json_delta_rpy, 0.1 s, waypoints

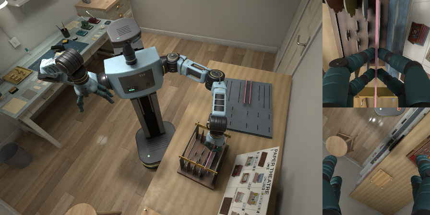R 367 -185 570, 0 0 -100, 0 100 0, 112, tips 19 -66 131, 19 66 131, -19 66 131, -19 -66 131. L 574 291 236, 1 1 -100, 68 73 1, 0, tips 19 7 130, 19 -6 131, -19 -7 130, -19 7 130. Base. Camera 949 36 1162, -61 5 -79, 25 96 -13

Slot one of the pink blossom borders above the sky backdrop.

{"right": {"position": {"x": -0.1, "y": 0.3, "z": 0.2}, "rotation": {"roll": 0.0, "pitch": -0.1, "yaw": 0.0}, "index": {"index_x": 0.0, "index_y": -0.1, "index_z": 0.0}, "middle": {"middle_x": 0.0, "middle_y": -0.1, "middle_z": 0.0}}, "left": {"position": {"x": -0.3, "y": 0.1, "z": -3.4}, "thumb": {"thumb_x": 0.0, "thumb_y": -13.1, "thumb_z": -6.1}, "index": {"index_x": 0.0, "index_y": 22.5, "index_z": -12.5}, "middle": {"middle_x": 0.0, "middle_y": 19.4, "middle_z": -10.9}, "ring": {"ring_x": 0.0, "ring_y": -19.6, "ring_z": -11.0}}, "base": {"forward": -0.1, "left": -0.5, "turn_left": 0.0}}
